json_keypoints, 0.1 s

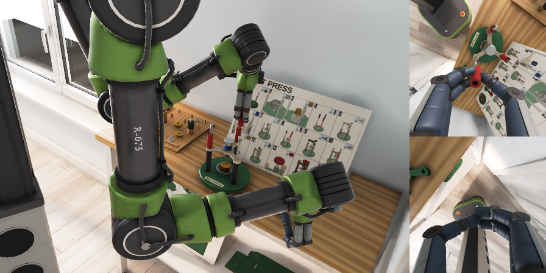R 422 -256 119, 0 0 -100, -28 -96 0, 0, tips 0 -4 128, 12 4 130, -12 5 130. L 498 63 269, 0 1 -100, 69 72 1, 5, tips 0 11 145, 12 -12 146, -12 -10 147. Base. Camera -89 -629 770, 47 70 -55, 85 -52 7
{"right": {"points": [421.4, -256.3, 239.3, 424.7, -246.2, 119.4, 419.0, -265.4, 119.3], "thumb": [0.0, -4.2, 128.1], "index": [11.5, 3.8, 130.4], "middle": [-11.5, 5.4, 130.4]}, "left": {"points": [497.6, 62.8, 389.2, 506.7, 72.6, 269.3, 489.1, 54.3, 269.1], "thumb": [0.0, 11.3, 145.1], "index": [11.5, -11.7, 146.1], "middle": [-11.5, -10.5, 146.7]}, "base": [0.0, 0.0, 0.000]}

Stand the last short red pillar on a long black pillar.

{"right": {"points": [421.4, -256.0, 239.4, 424.7, -245.9, 119.4, 419.0, -265.1, 119.3], "thumb": [0.0, -3.8, 128.1], "index": [11.5, 3.6, 129.6], "middle": [-11.5, 4.8, 130.1]}, "left": {"points": [496.8, 58.5, 378.3, 503.8, 65.4, 258.3, 489.7, 51.2, 258.3], "thumb": [0.0, 1.1, 140.9], "index": [11.5, -3.8, 143.1], "middle": [-11.5, 1.4, 142.6]}, "base": [0.0, -0.1, 0.000]}
